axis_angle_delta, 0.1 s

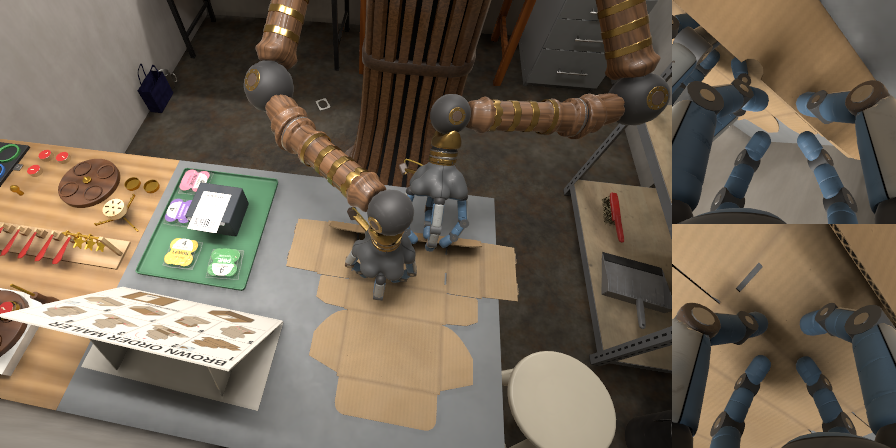R 706 -31 21, 0 0 -100, -2 100 0, 50, tips 0 -35 179, 35 0 179, -2 35 179, -35 0 179. L 620 72 80, 64 2 -77, -77 -1 -64, 45, tips 0 30 177, 34 0 179, 0 -35 179, -34 0 179. Base. Camera 1058 -46 862, -49 -12 -86, -18 98 -4

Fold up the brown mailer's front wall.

right position: -0.5 0.0 -1.6; rotation: -0.23 0.94 0.24 0.5; gripper: 5.3; thumb: 0.0 0.0 0.1; index: 0.9 0.0 0.3; middle: 0.4 0.3 0.3; ring: 0.0 0.0 0.0
left position: -3.8 -0.1 1.6; rotation: 0.03 -1.00 0.00 8.1; gripper: 4.7; thumb: 0.0 0.1 0.2; index: 0.1 0.0 0.0; middle: 0.0 -0.1 0.0; ring: -0.1 0.0 0.0
base: 0.0 0.0 0.0
